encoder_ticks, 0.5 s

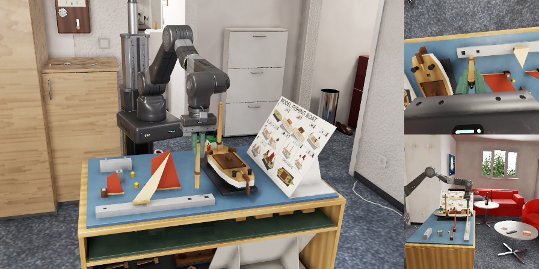R joints 5 61 37 0 82 10, 757 -123 212, 0 0 -100, -25 -97 0, 11. Torso joints 480. Base. Camera 1787 -701 713, -81 47 -35, 49 87 3
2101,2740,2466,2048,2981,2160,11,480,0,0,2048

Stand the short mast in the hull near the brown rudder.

1981,2690,2478,2046,3024,2251,0,480,0,0,2048
